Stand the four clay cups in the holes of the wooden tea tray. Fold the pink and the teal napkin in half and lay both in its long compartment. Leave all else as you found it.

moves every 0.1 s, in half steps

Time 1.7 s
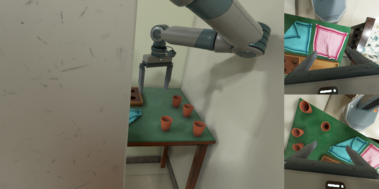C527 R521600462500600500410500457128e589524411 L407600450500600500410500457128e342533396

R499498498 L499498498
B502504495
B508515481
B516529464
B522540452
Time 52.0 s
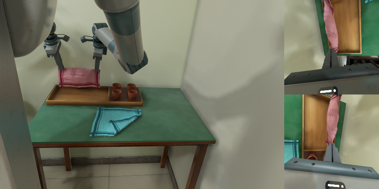C527 R440606533485593533493465594002e494554436 L390606529507593535511534407002e342534429

R503500607518498501500 L502500599518496501500
R502500579515500500500 L500498574514498503500
R500498548 L499498544
L497498519507500501500
hold
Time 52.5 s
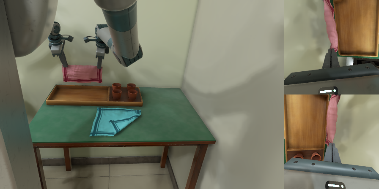C527 R441606547484590540493458591002e488549442 L390606542506590542512541410002e356527434

L497496497
hold
hold
hold
hold
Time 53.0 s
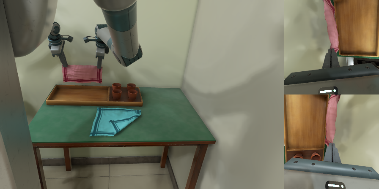C527 R441606547484590540493458591002e488549442 L390606542506590543512542410002e356527434

hold
R498498494 L498494494
hold
hold
hold
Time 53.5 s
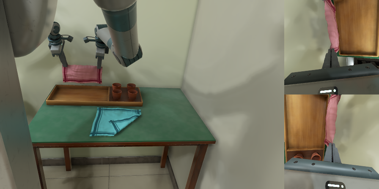C527 R440606547484590540493458591002e488549442 L390606542506590543512542410002e356527434

hold
R500510489 L498510486
R501524480502498499500 L501524476
R500540470 L501542465
R502550462 L502552458e496544476
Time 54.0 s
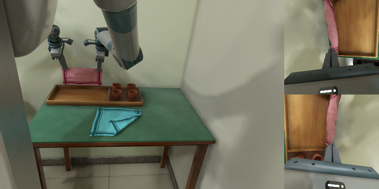C527 R441611544484590541492458590002e489551440 L391611538506590543512542410002e354530433

R503554454 L504556451501500497500
R505554448 L504554446
R506552446 L502552443
R504550442 L504550442
R504550442 L505550439
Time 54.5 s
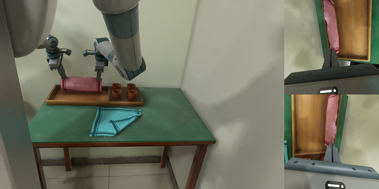C527 R442622534484590541492458590002e492559431 L392622528507590543512542410002e349540425

R504550442 L506550441
R504550442e516526461 L506548441
R506550441 L504550442
R506550441 L506550441
R506550441 L504550440
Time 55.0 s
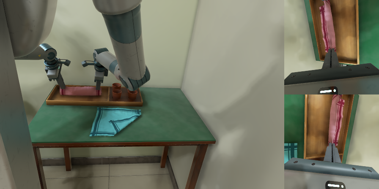C527 R443633522484590541492458590002e496566422 L393633516507590543512542410002e345549418

R504548442 L505550439
R505548444 L505548444
R504542451 L505544448
R505534459499500498522 L502534458500500500522
R502518473 L501518471
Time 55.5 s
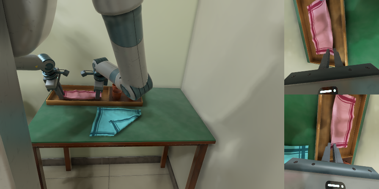C527 R444642512485590541492458590023e498570413 L394642506507590543512542410024e342556411

R500504485 L501502487
hold
hold
hold
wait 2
R500478494 L500480494
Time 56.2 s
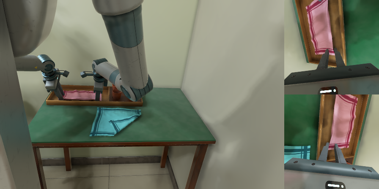C527 R444642511485590540492458590024e499571412 L394642505507590543512542410024e342556410

R500458489501500502505e516496502 L500458489500500500505
R503430481e528494499 L501430482
R508412471498502501496e535492496 L505412474496500502500
R523414445491502499500e545492488 L519414451490502502500
R541430421485502500492e556492479 L531428429483504501504e485496500
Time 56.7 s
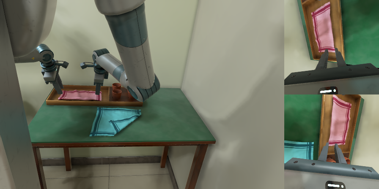C527 R446628505485591539493460591019e505570410 L396628500506591541511540409033e336555410

R559454396476502499500e566494466 L546454407476504499500
R571474382471504499493e572492460 L554474396471506499500
R576494374470504500500 L558492390469508498500
R578512373467504498496 L560506387468508496503
R576530374467502498500 L558520388468508496500
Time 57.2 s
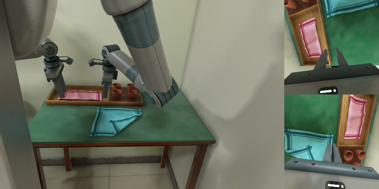C527 R461625482486597521495478597006e520569401 L407625479509597521508521402036e336556408

R573544377469502498494 L556530393471508497500
R570554385471502499500 L551538399472506496500
R563556396473504498500e544492449 L546542407475506497500
R550548417478504498500 L539536426480504498500
R535538438484502498500 L527528446484504498500
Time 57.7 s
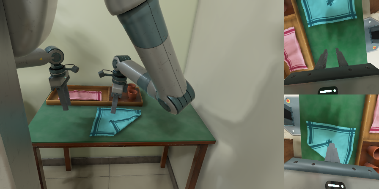C527 R474636461487599503497497600000e530568389 L417632461512599504504503400036e342560405

R520522464 L515516468
R509510481496500500500
hold
L498498496
hold
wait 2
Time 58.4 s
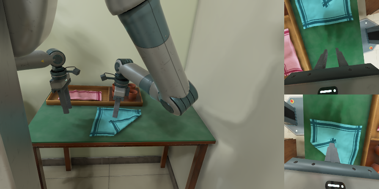C527 R476638457487599500497500600000e532567386 L419634458512599500503500400036e344561404

hold
L498500501
hold
hold
L497498499
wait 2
R497504499
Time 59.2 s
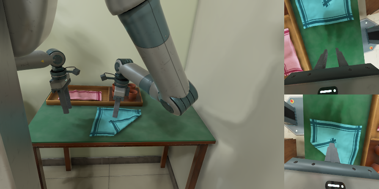C527 R476638458487599500497500600000e532567386 L418634458512599500503500400036e344561404

R497514499
R497524499
R497532497
R497536497
R498532496
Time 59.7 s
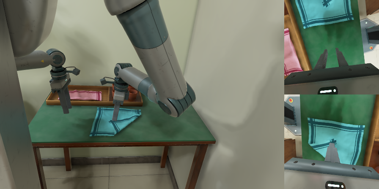C527 R476644458487599500497500600000e530568386 L418634458512599500503500400036e344561404

R499514498
R502498499
R500490500
R499494498
R506498493
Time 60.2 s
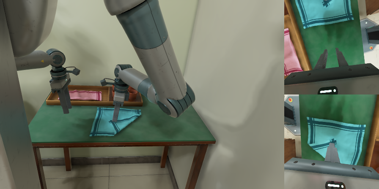C527 R476644458487599500497500600000e529569386 L418634458512599500503500400036e344561404

R517500484
R531500476
R541502468
R544502465
R546500464
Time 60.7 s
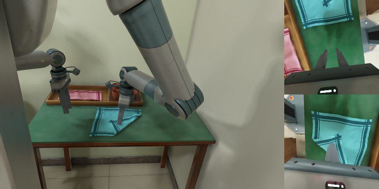C527 R483645453487599500497500600000e534567381 L418634458512599500503500400036e344561404

R546500466
R546500464
R546500466
R546502464
R548502463
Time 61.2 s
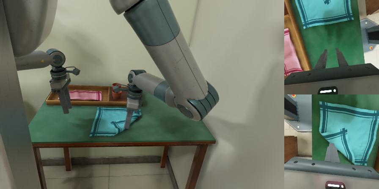C527 R493646446487599500497500600000e542563374 L418634458512599500503500400036e344561404

R548500463
R544500465
R541500468
R531500476
R520500485
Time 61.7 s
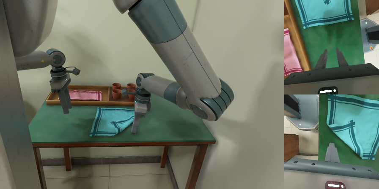C527 R502646440487599500497500600000e548558367 L418634458512599500503500400036e344561404

hold
hold
hold
R497484497 L516498498
R497468499500500500510 L538498497e539502506
R500446506500500500507 L562498498e560502510
